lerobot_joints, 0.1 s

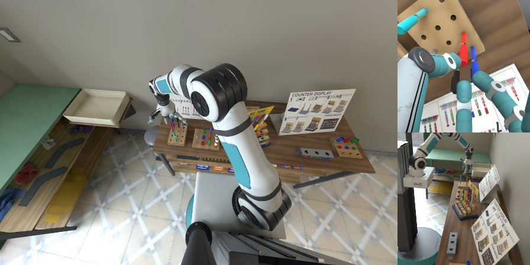R joints -45 38 88 0 54 40, 484 425 173, 0 0 -100, 100 8 0, 21, tips 0 -19 147, 112 -36 130, 11 15 147, -10 15 147, -112 -37 129. Torso joints 693. Base. Camera 9 196 843, 51 5 -86, 10 -99 0
{"j1.pos": -44.9, "j2.pos": 38.0, "j3.pos": 88.3, "j4.pos": 0.2, "j5.pos": 53.5, "j6.pos": 40.2, "grip.pos": 13, "thumb_x.pos": 0.0, "thumb_y.pos": -18.8, "thumb_z.pos": 147.0, "index_x.pos": 112.1, "index_y.pos": -36.4, "index_z.pos": 129.9, "middle_x.pos": 10.6, "middle_y.pos": 15.0, "middle_z.pos": 146.9, "ring_x.pos": -10.5, "ring_y.pos": 15.3, "ring_z.pos": 146.9, "little_x.pos": -112.4, "little_y.pos": -36.7, "little_z.pos": 129.5, "t1.pos": 693.2, "forward.pos": 0.0, "left.pos": 0.0, "turn_left.pos": 0.0}

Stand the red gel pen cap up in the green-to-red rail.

{"j1.pos": -44.9, "j2.pos": 38.3, "j3.pos": 88.4, "j4.pos": 0.2, "j5.pos": 53.2, "j6.pos": 40.1, "grip.pos": 13, "thumb_x.pos": 0.0, "thumb_y.pos": -18.8, "thumb_z.pos": 146.9, "index_x.pos": 113.9, "index_y.pos": -37.0, "index_z.pos": 128.0, "middle_x.pos": 10.6, "middle_y.pos": 15.2, "middle_z.pos": 146.8, "ring_x.pos": -10.5, "ring_y.pos": 15.4, "ring_z.pos": 146.8, "little_x.pos": -111.9, "little_y.pos": -36.0, "little_z.pos": 129.0, "t1.pos": 693.1, "forward.pos": 0.0, "left.pos": 0.1, "turn_left.pos": 0.0}
